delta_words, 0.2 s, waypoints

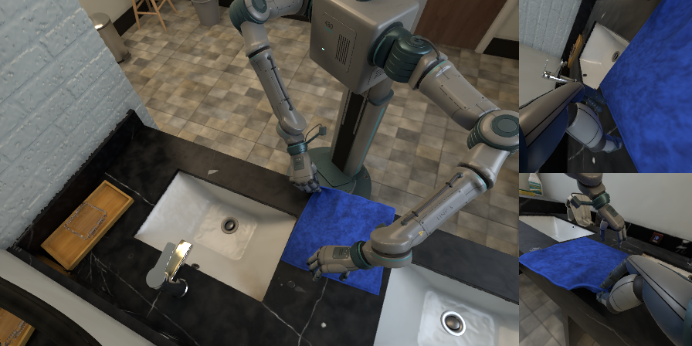R 113 815 408, 43 88 -21, -18 -14 -97, 0, tips 16 41 123, 22 53 121, 4 47 123, -13 48 119, -27 50 106. L 115 810 150, -10 94 -33, 94 -2 -34, 65, tips 14 -8 125, 21 -92 121, 4 -84 123, -12 -77 120, -28 -76 108. Camera 1643, -8 86 50, 100 9 0

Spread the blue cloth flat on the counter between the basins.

R right 0t505538475i498479490m502489493r500501500l500500500 L right 0 open 28t499543483i500462478m500454481r500451485l494460480
